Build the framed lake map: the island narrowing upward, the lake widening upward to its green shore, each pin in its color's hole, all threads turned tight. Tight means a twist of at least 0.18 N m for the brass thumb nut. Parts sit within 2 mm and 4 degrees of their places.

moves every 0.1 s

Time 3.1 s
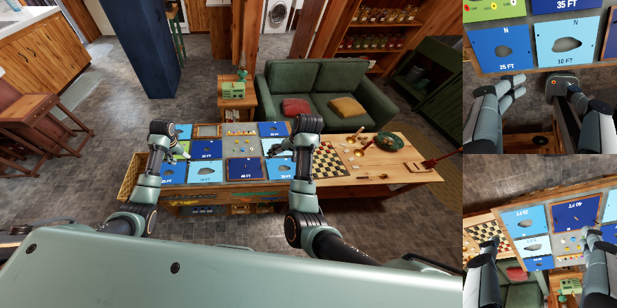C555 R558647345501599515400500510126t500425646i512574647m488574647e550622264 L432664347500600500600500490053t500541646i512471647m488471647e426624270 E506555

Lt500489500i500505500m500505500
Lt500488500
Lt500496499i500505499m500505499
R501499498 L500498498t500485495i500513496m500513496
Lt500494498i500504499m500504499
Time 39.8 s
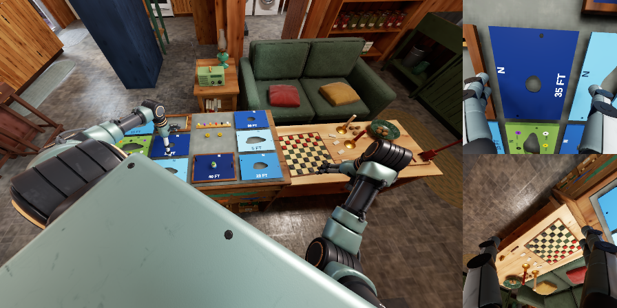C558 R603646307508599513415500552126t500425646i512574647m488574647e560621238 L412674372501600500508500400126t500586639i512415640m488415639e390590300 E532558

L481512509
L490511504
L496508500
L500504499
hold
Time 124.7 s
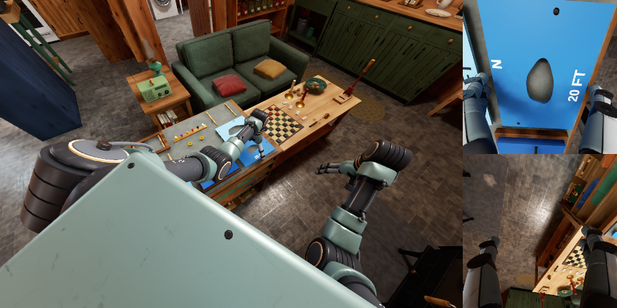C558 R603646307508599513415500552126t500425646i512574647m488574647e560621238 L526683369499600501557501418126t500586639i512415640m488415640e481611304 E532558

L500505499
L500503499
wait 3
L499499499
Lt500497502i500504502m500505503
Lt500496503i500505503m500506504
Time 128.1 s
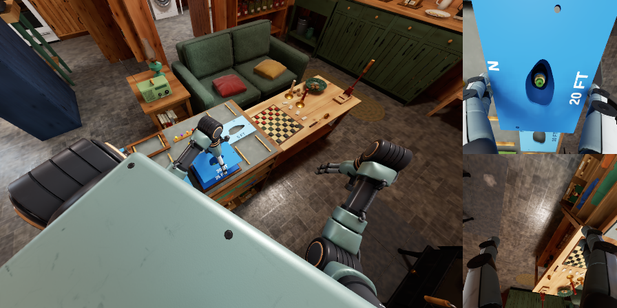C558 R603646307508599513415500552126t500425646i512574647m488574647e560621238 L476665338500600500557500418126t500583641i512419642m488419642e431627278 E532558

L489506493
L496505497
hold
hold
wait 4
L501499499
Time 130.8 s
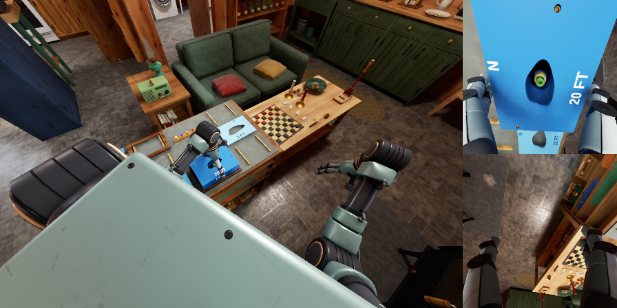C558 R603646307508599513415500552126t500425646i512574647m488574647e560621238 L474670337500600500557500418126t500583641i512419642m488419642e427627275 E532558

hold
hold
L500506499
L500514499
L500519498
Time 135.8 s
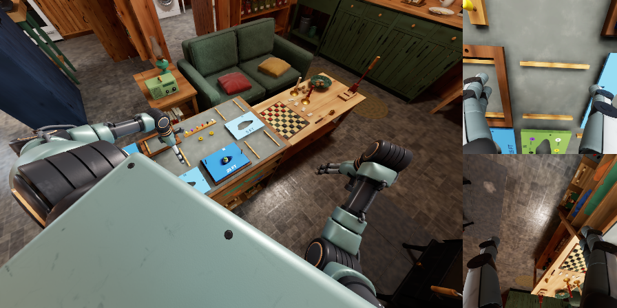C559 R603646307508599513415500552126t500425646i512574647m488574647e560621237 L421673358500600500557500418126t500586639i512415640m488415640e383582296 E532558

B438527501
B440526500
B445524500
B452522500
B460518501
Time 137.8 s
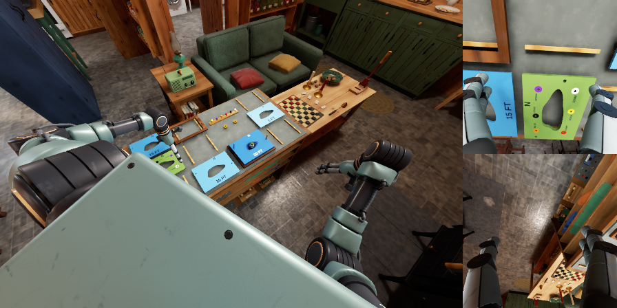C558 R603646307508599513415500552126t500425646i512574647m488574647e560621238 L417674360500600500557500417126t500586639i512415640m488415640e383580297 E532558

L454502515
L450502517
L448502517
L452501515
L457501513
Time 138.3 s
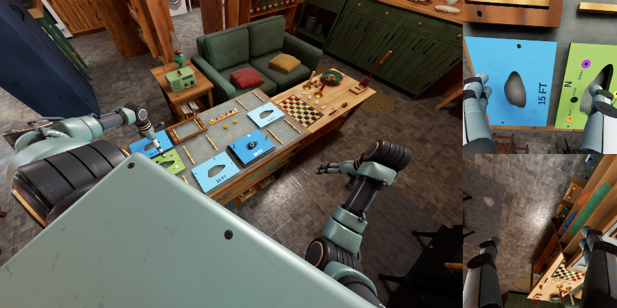C558 R603646307508599513415500552126t500425646i512574647m488574647e561621238 L392675369500600500557500418126t500586639i512415640m488415640e383578299 E532558

L464501511
L471502509
L483505504
L493507501
L499505499
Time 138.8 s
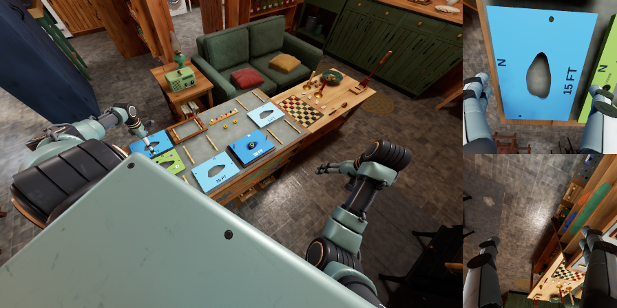C559 R603646307508599513415500552126t500425646i512574647m488574647e561621238 L380678373500600500557500418126t500586639i512415640m488415640e387585301 E532558

hold
hold
hold
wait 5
L499502499501500500500
L498505500
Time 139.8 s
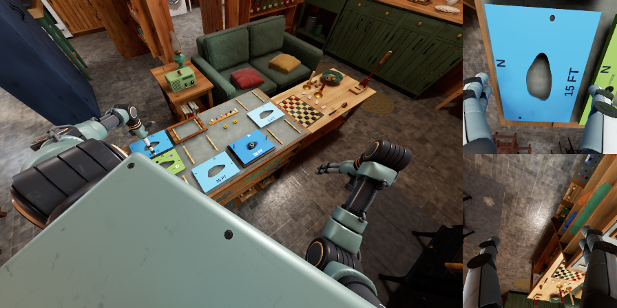C558 R603646307508599513415500552126t500425646i512574647m488574647e561621238 L380679373500600500556501417126t500586639i512415640m488415640e388586301 E532558

L499508499501500500500
L500509499
L500509498
L501507499
L500505498
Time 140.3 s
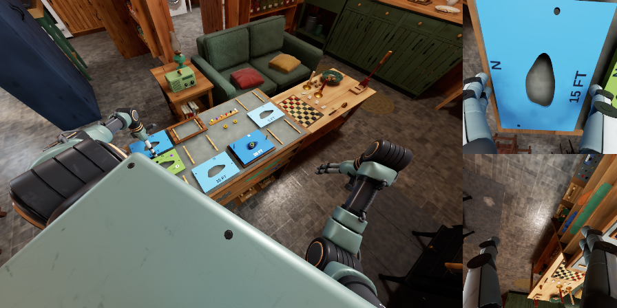C558 R603646307508599513415500552126t500425646i512574647m488574647e561621238 L379684373500600501557501418126t500586639i512415640m488415640e391591301 E532558

L500502499
L500501499
hold
hold
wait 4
L500497499
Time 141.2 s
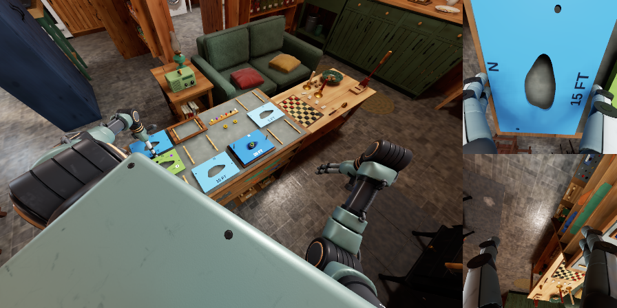C558 R603646307508599513415500552126t500425646i512574647m488574647e561621238 L379685373500600501556501417126t500586639i512415640m488415640e392592302 E532558

hold
hold
hold
Lt500495503i500504503m500505503
hold
Lt500499501i500505503
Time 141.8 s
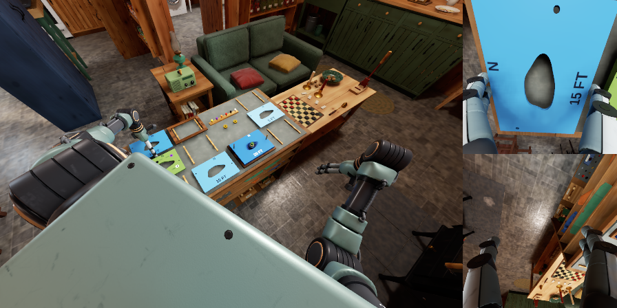C558 R603646307508599513415500552126t500425646i512574647m488574647e561621238 L379685373500600501556501417126t500584640i512417642m488418642e392592302 E532558

Lt500502499i500506504m500499500
Lt500498501i500502501m500502501
Lt500493504i500503502m500504502
Lt500488505i500505501m500508503
Lt500490505i500506502m500507503
Lt500489505i500508503m500508504
L501498498m500509504
L501497498
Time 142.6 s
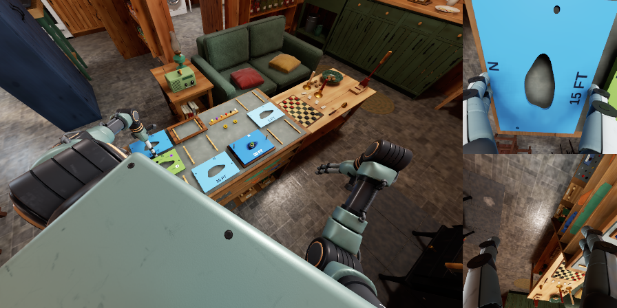C558 R603646307508599513415500552126t500425646i512574647m488574647e560621238 L379685373500600501556501417126t500583641i512419642m488419642e392591302 E532558

L500496499
L500494499
L500491499
L505488498
L515486497
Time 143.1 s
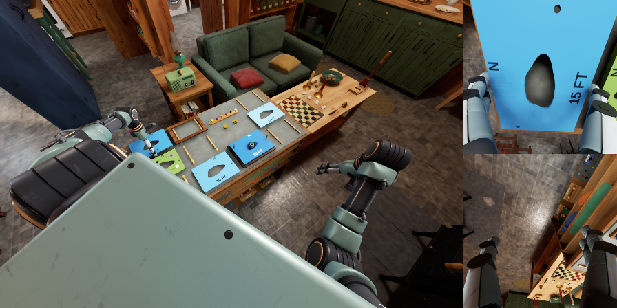C559 R603646307508599513415500552126t500425646i512574647m488574647e561621238 L380682373500600501556501417126t500583641i512419642m488419642e390589301 E532558

L529486495
L541488494
L550491493
L553492492
L547493493
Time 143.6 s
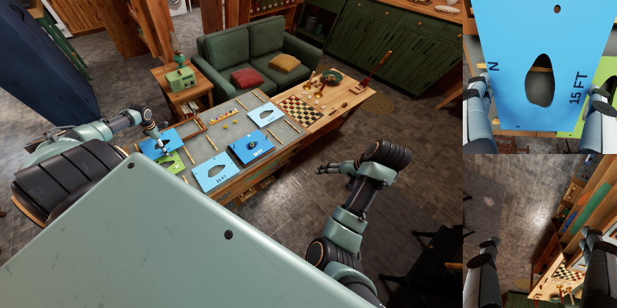C558 R603646307508599513415500552126t500425646i512574647m488574647e561621238 L400677371499600501556501417126t500583641i512419642m488419642e386586299 E532558

L536493495
L522495496
L511497497
hold
hold
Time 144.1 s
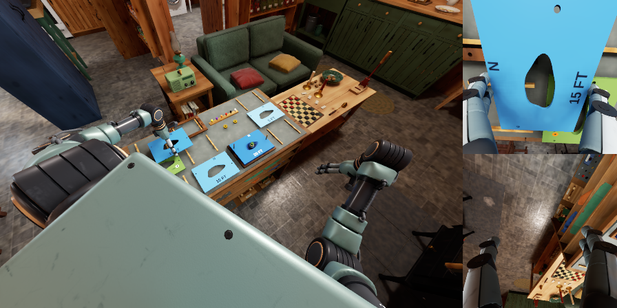C558 R603646307508599513415500552126t500425646i512574647m488574647e560621238 L411676370499600501557501418126t500583641i512419642m488419642e388589298 E532558

hold
B504498500
B515493500
B530486500
B542480500
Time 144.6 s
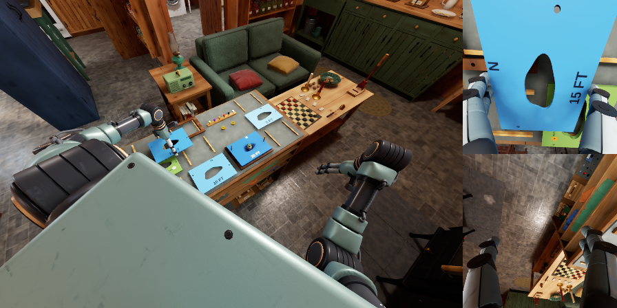C558 R605645308509599514415500552126t500425646i512574647m488574647e561621238 L412676371500600502556501417126t500583641i512419642m488419642e389589299 E532558

B545479499
B539482499
B526488499
hold
hold
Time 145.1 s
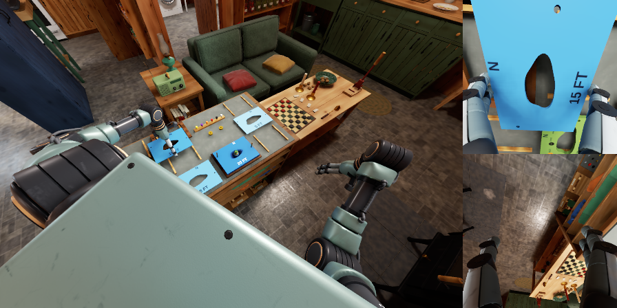C559 R602646306508599513415500552126t500425646i512574647m488574647e558621236 L409676368499600501557501418126t500583641i512419642m488419642e385588296 E532558

hold
hold
hold
hold
hold
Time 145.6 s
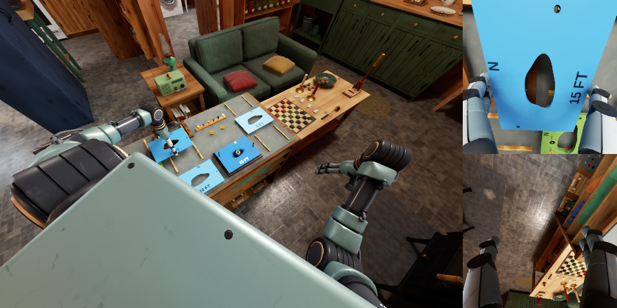C559 R603646307508599513415500552126t500425646i512574647m488574647e560621237 L411676370499600501556501417126t500583641i512419642m488419642e387589298 E532558

hold
hold
hold
L511491497
L525483496
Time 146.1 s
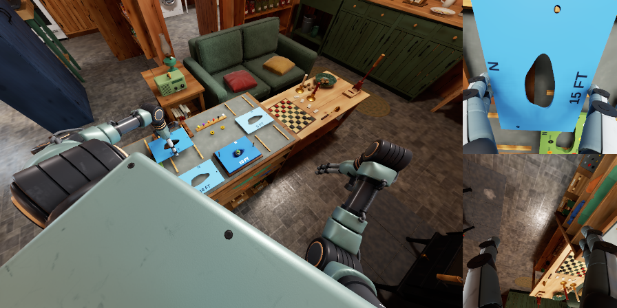C558 R603646307508599513415500552126t500425646i512574647m488574647e561621238 L414674369500600501556501417126t500583641i512419642m488419642e388588298 E532558

L538477494
L546476493
L553481492
L556488492
L559494492
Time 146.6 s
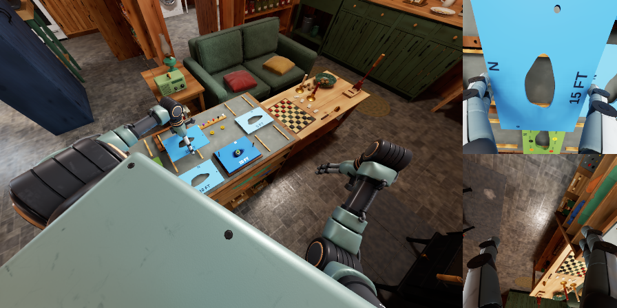C558 R603646307508599513415500552126t500425646i512574647m488574647e561621238 L438666366500600501557501418126t500583641i512419642m488419642e394597299 E532558

L559496492
L559498491
L558498491499500500500
L559498491
L558498491
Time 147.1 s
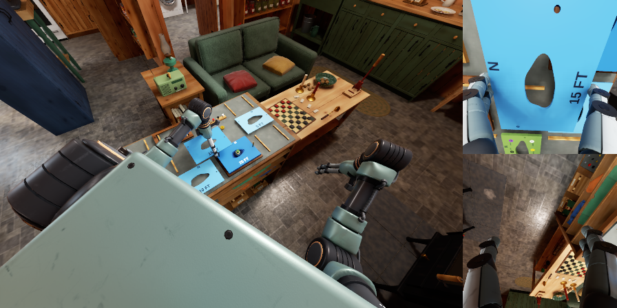C558 R603646307508599513415500552126t500425646i512574647m488574647e560621238 L468665363500600500557500418126t500583641i512419642m488419642e422618297 E532558

L558498491
L556498491
L556498492
L552498492
L544498493
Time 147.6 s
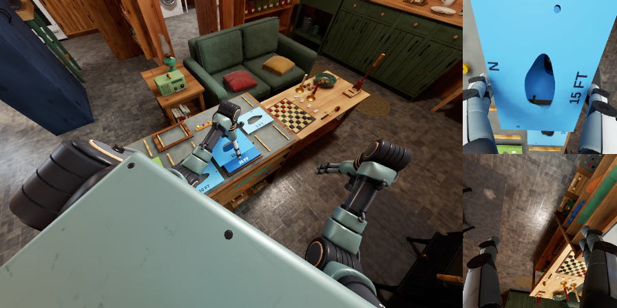C558 R603646307508599513415500552126t500425646i512574647m488574647e560621238 L496665359499600500557500418126t500583641i512419642m488419642e453624293 E532558

L534499494
L522503496500500499500
L511506498t500490504i500506503m500510504
L504504499
L501501499
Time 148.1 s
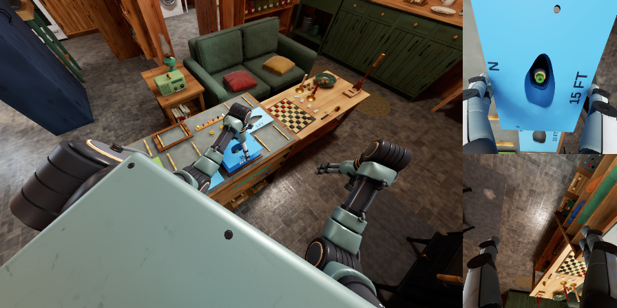C558 R603646307508599513415500552126t500425646i512574647m488574647e560621238 L504667358500600500557500418126t500583641i512419642m488419643e463624292 E532558

hold
hold
hold
hold
hold
L499499500
hold
hold
L500499499
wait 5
L499501499
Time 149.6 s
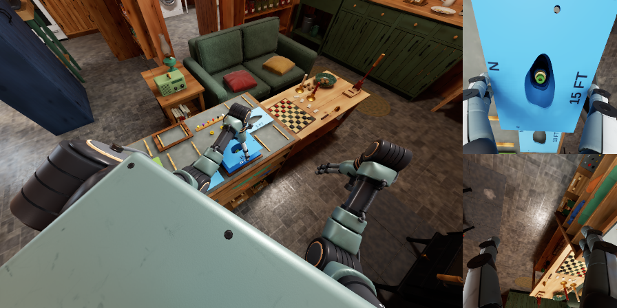C558 R603646307508599513415500552126t500425646i512574647m488574647e560621238 L504667359500600500557500418126t500583641i512419642m488419643e463624292 E532558

L500503499
L500503498
L500502499
L499503499
L499503499
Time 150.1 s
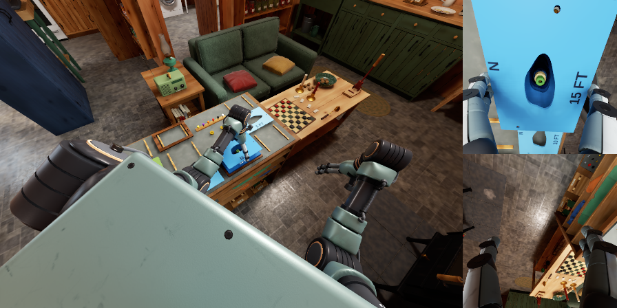C558 R603646307508599513415500552126t500425646i512574647m488574647e560621238 L504669359500600500557500418126t500583641i512419642m488419643e463624291 E532558

L499503499
L500502499
L500501499
hold
hold
hold
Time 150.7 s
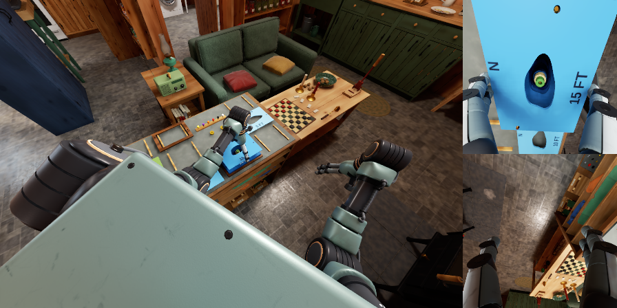C558 R603646307508599513415500552126t500425646i512574647m488574647e560621238 L504670359500600500557500418126t500583641i512419642m488419643e463624291 E532558

L500505499
L500512499
L499517499
L499516499
L499513499
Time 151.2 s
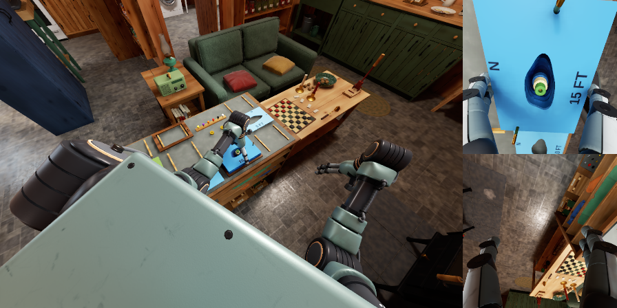C558 R603646307508599513415500552126t500425646i512574647m488574647e560621238 L504677359500600500557500418126t500583641i512419642m488419643e463624291 E532558

L500509499t500493504i500504502m500508504
Lt500498501i500501500m500503501
Lt500501499i500499499m500499499
Lt500502498i500498498m500498498
Lt500503498i500497498m500497498
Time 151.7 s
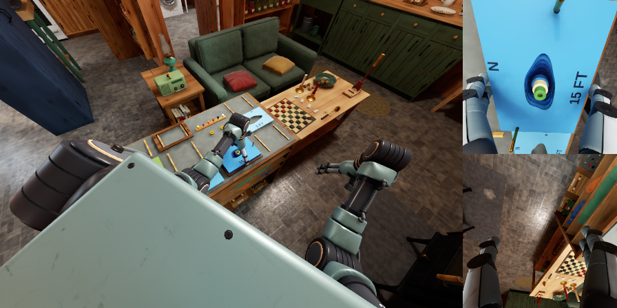C558 R603646307508599513415500552126t500425646i512574647m488574647e560621238 L504679359500600500557500418126t500585639i512417641m488417641e463625290 E532558

Lt500504497i500496497m500496497
Lt500504498i500495497m500495497
Lt500503498
hold
Li500499499
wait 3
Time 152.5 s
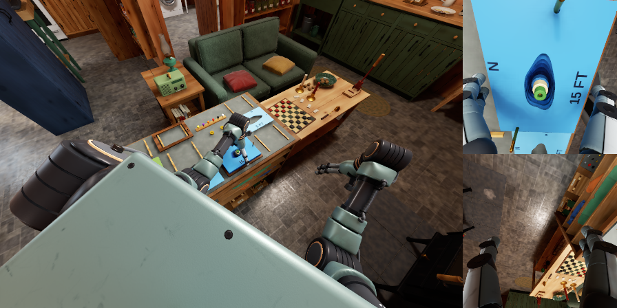C558 R603646307508599513415500552126t500425646i512574647m488574647e560621238 L504679358500600500557500418126t500589636i512412637m488412638e463624290 E532558

L500488499
L499475499t500497502i500503502m500503502
L495464496t500498501i500502501
L488461491t500498502i500503502
L475473480t500499501i500501501m500502501
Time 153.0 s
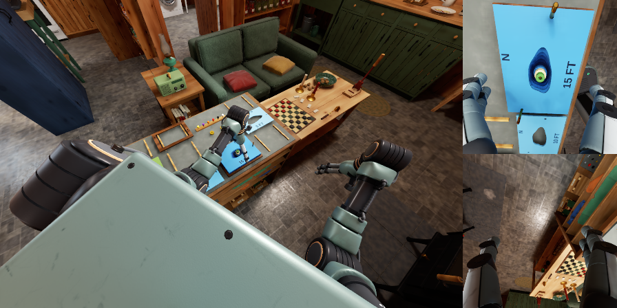C558 R603646307508599513415500552126t500425646i512574647m488574647e560621238 L502667357500600500557500418126t500587638i512414639m488415640e461625290 E532558

L462489471t500496503i500503502m500504502
L455499466t500499501i500499500m500501501
L454500465i500501501m500499500
L455501466
L456503467
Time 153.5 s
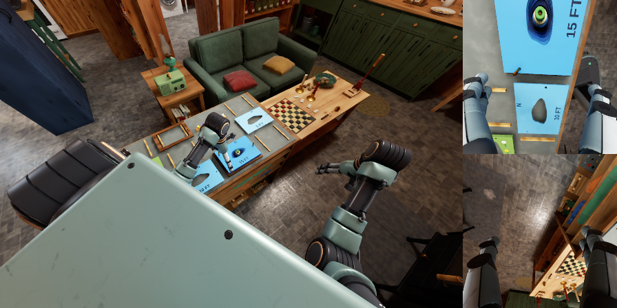C558 R603646307508599513415500552126t500425646i512574647m488574647e560621238 L481664341500600501557500417126t500586639i512415640m488415640e437628279 E532558

L456509467
L457514467
L461518470
L467519474
L474518479
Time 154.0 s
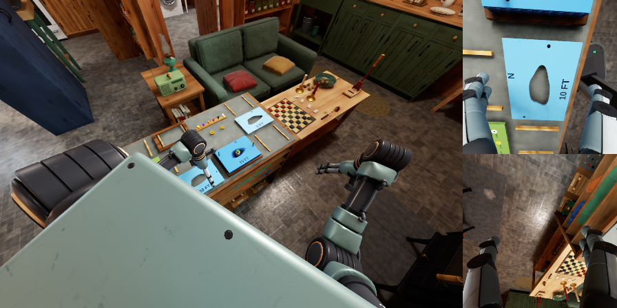C558 R603646307508599513415500552126t500425646i512574647m488574647e560621238 L461672326500600500556500417126t500586639i512415640m488415640e405617270 E532558

L480516484
L488514490
L494512495
L499506498
L500502499
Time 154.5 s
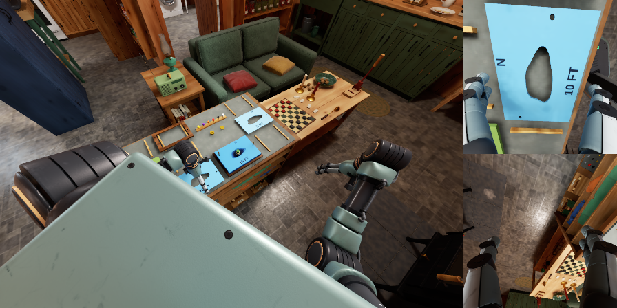C558 R603646307508599513415500552126t500425646i512574647m488574647e560621238 L455679321500600500557500418126t500586639i512415640m488415640e399613266 E532558

hold
hold
hold
L500502500501500501500
L500506500
L500508499
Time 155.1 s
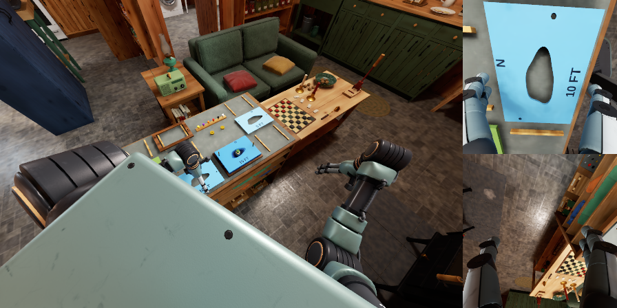C558 R603646307508599513415500552126t500425646i512574647m488574647e560621238 L455680322499600501557501418126t500586639i512415640m488415640e400614265 E532558

L500509499501500500500
L500509499
L500508499
L500506499
L500504499
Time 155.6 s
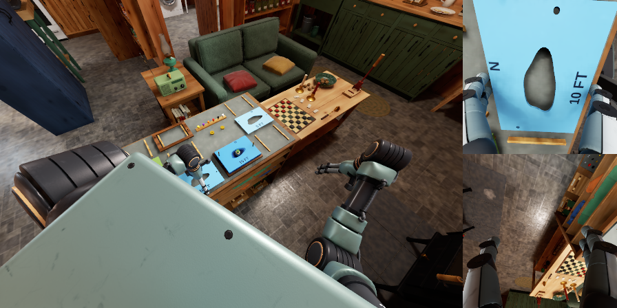C558 R603646307508599513415500552126t500425646i512574647m488574647e560621238 L455685322499600501557501418126t500586639i512415640m488415640e403616262 E532558

hold
hold
hold
Lt500493504i500505503m500506504
hold
Lt500497502i500505503m500507504
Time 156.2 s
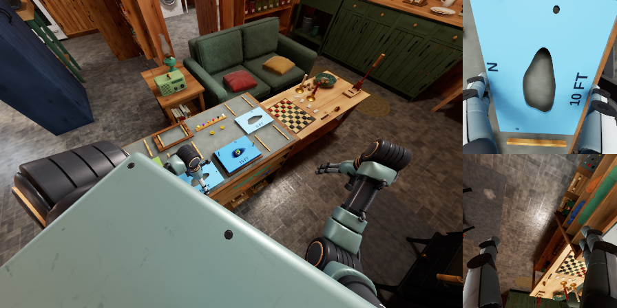C558 R603646307508599513415500552126t500425646i512574647m488574647e560621238 L455685322499600501557501418126t500584641i512417642m488417642e403616262 E532558

Lt500498501i500502501m500503501
Lt500494503i500504502m500506502
Lt500489505i500506503m500507503
hold
L500499499t500489505i500507503m500508504
L499498499
L499497499i500508503m500509504
L500495499i500507503
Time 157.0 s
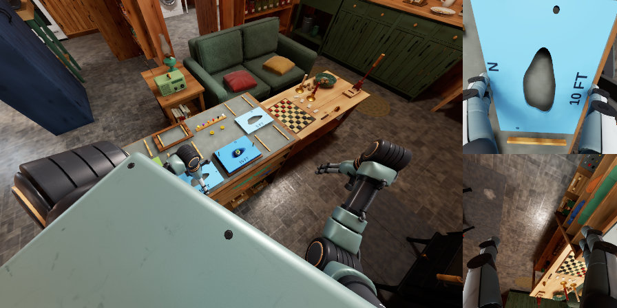C558 R603646307508599513415500552126t500425646i512574647m488574647e560621238 L455685321499600501557501418126t500583641i512418642m488418642e402616262 E532558

L501492499
L501484500
L502475501
R500499499 L507465505
L514457509
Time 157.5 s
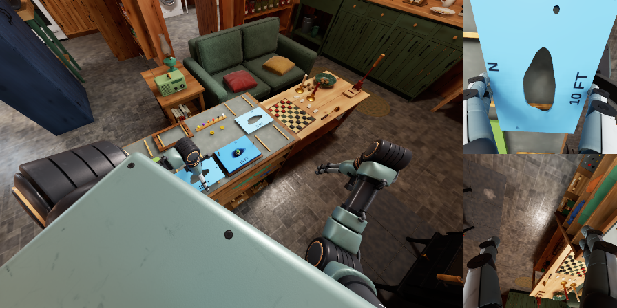C558 R603646307508599513415500552126t500425646i512574647m488574647e560621238 L457673323499600502557502418126t500583641i512418642m488418642e399613267 E532558

L524463518
L536479527
L546493532
L550498534
L549498534500500500500
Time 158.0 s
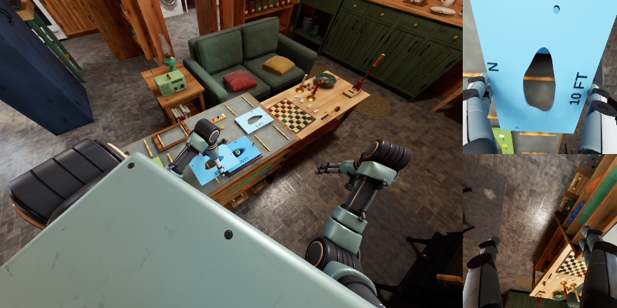C558 R603646307508599513415500552126t500425646i512574647m488574647e560621238 L477666338500600501557501418126t500583641i512418642m488418642e426626275 E532558

L548498534500500500500
L545498533500500500500
L544497532
L539497528
L533498524
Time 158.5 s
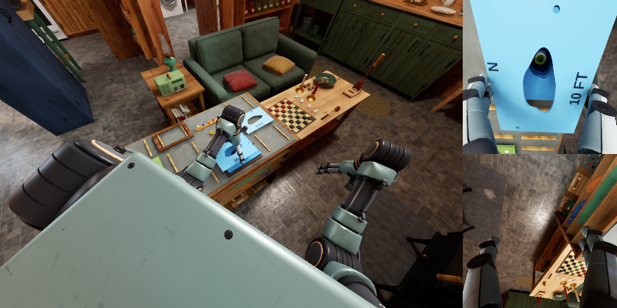C558 R603646307508599513415500552126t500425646i512574647m488574647e560621238 L499665354499600500557500418126t500583641i512418642m488418642e457626288 E532558

L523501517500500499500
L513504510
L505505503
L501503500501500500500
L500500499
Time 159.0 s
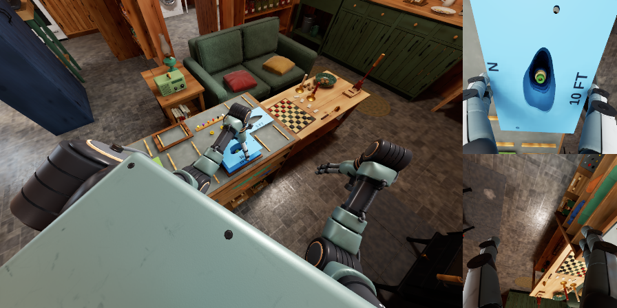C558 R603646307508599513415500552126t500425646i512574647m488574647e560621238 L504667359500600500557500418126t500583641i512418642m488418642e463624292 E532558

hold
hold
hold
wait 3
L500501499
L501503499
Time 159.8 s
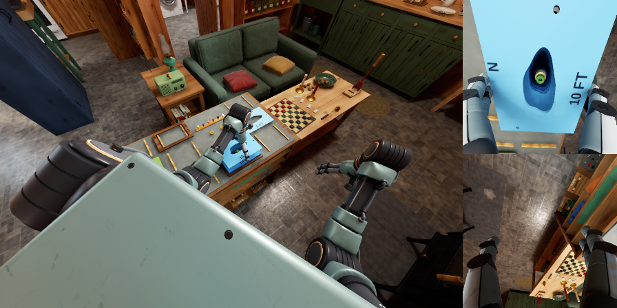C558 R603646307508599513415500552126t500425646i512574647m488574647e560621238 L504668359500600500557500418126t500583641i512418642m488418642e463624292 E532558

L501504499
L500503499
L499503499
L499503499
L499502499m500507503
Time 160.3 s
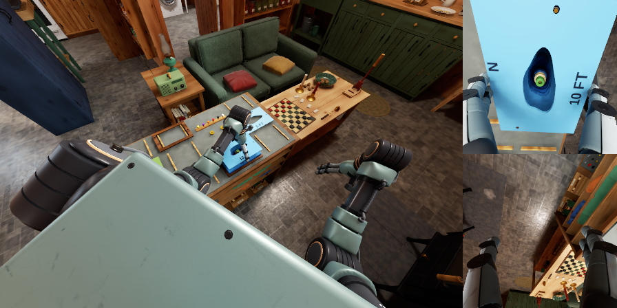C558 R603646307508599513415500552126t500425646i512574647m488574647e560621238 L504670359500600500557500418126t500583641i512418642m488418642e463624291 E532558

L500502499
hold
hold
hold
L499504499
L499511499
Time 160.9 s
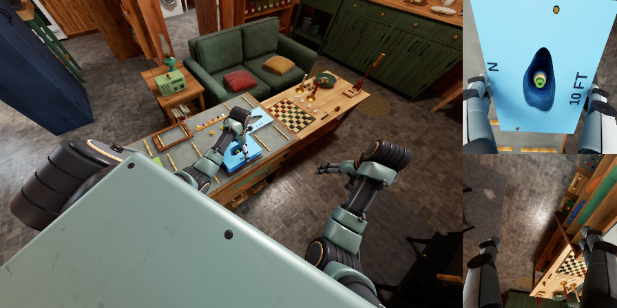C558 R603646307508599513415500552126t500425646i512574647m488574647e560621238 L504671359500600500557500418126t500583641i512418642m488418642e463624291 E532558

L499515499
L500515499
L500511499
L500507499t500492503i500506502m500506502
L500503499t500497501i500502501m500502501
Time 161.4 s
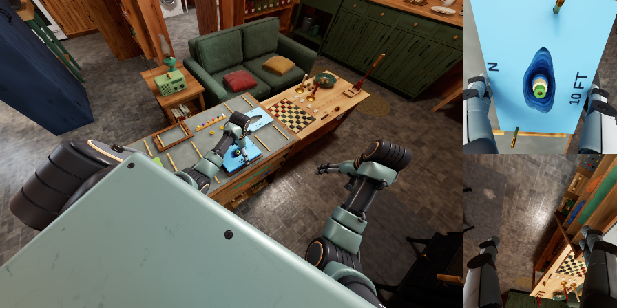C558 R603646307508599513415500552126t500425646i512574647m488574647e560621238 L504678359500600500557500418126t500583641i512418642m488418642e463624290 E532558

Lt500501500i500499500m500499500
Lt500502499i500498499m500498499
Lt500503498i500497498m500497498
Lt500504497i500496497m500496497
Lt500505496i500496496m500495496
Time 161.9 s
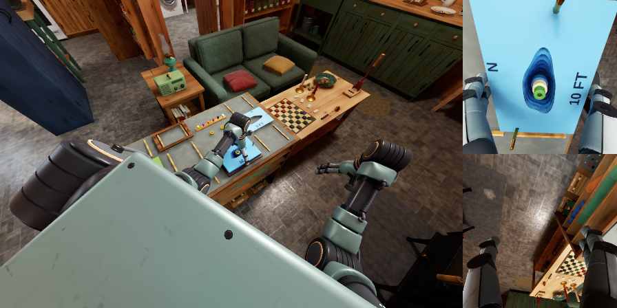C558 R603646307508599513415500552126t500425646i512574647m488574647e560621238 L504679359500600500557500418126t500586639i512415640m488414640e463624290 E532558

hold
Lm500498498
Li500499500
hold
hold
L499489499
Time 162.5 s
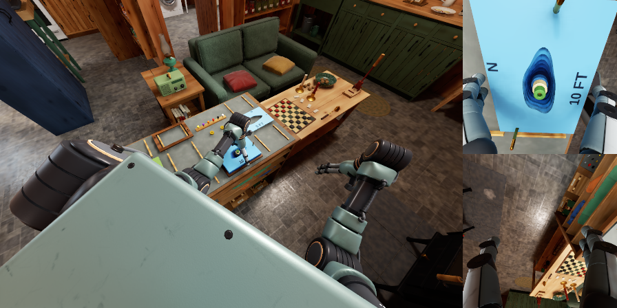C558 R603646307508599513415500552126t500425646i512574647m488574647e560621238 L504678359500600500557500418126t500590636i512412638m488411637e463624290 E532558

L499477500t500497503i500504503m500504503
L501465504t500498501i500502501m500502501
L504461509t500495503i500505503m500505503
L510472522t500497502i500502501m500501501
L514486534t500495503i500503502m500503502
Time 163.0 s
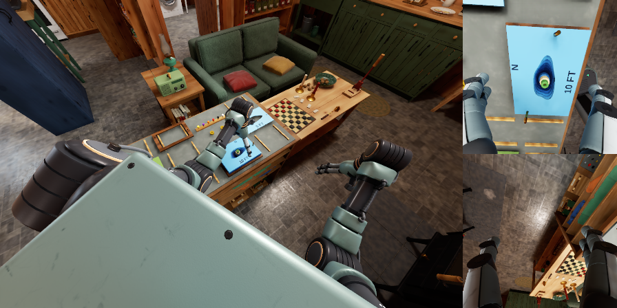C558 R603646307508599513415500552126t500425646i512574647m488574647e560621238 L507664365500600500557500418126t500586639i512416640m488415639e466621297 E532558

L513497534t500500501i500499500m500500501
L510498525t500501500i500499500
L505498513t500502499
hold
hold
